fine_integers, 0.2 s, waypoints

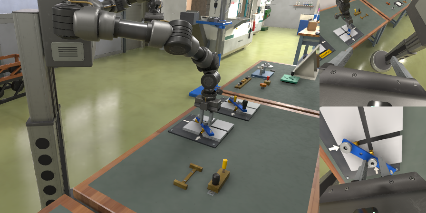R 631 -188 62, 0 1 -100, 73 -68 -1, 32. L 448 276 410, -15 -76 -63, -98 19 1, 110. Base. Camera 202 -1234 610, 18 90 -40, 98 -18 4
63129,-18850,6249,-28754,-12480,-42,3164,44765,27558,40960,15062,-18108,7058,11000,0,0,0

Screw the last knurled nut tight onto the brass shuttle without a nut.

63125,-18866,6272,-25206,-18626,-12,2264,44795,27546,40989,15061,-18111,7060,11000,-31,-1,14
